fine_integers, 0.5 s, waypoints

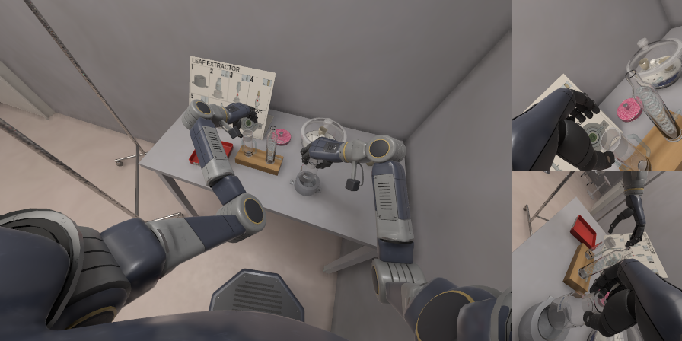R 522 -128 170, 29 8 -95, 30 94 17, 28, tips 15 23 124, 21 65 126, 4 67 125, -12 59 122, -28 61 109. L 639 117 196, 29 -19 -94, -79 52 -34, 64, tips 15 -8 125, 21 -86 125, 4 -86 125, -12 -87 122, -27 -89 109. Base. Camera 105 9 705, 56 8 -83, 14 -99 0
52212,-12847,17020,4740,28209,1865,2755,1489,2326,12448,2136,6489,12578,368,6672,12543,-1235,5900,12178,-2759,6121,10946,63888,11664,19614,-13960,25882,-4534,6375,1510,-765,12452,2093,-8633,12529,412,-8648,12538,-1242,-8685,12162,-2728,-8867,10929,0,0,0

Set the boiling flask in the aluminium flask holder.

52518,-13755,15975,4766,28197,1815,1307,1695,4345,11933,2049,5152,12180,407,6137,12382,-1236,5948,12177,-2739,6196,10944,63889,11678,19609,-13962,25883,-4539,6417,1524,-731,12452,2092,-8668,12532,409,-8629,12536,-1247,-8642,12164,-2704,-8929,10893,-5,-2,1
